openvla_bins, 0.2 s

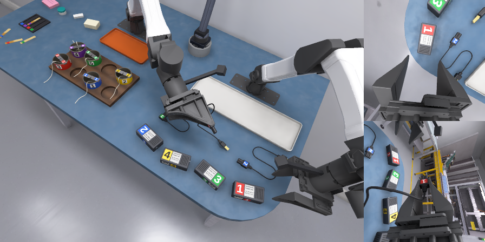R 74 3 578, 41 88 -24, -1 -26 -97, 20. L 252 173 598, -38 52 76, 24 -74 63, 68. Camera 687, 6 -52 -85

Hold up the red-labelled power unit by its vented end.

125 127 126 139 149 124 34 128 132 135 131 129 128 232
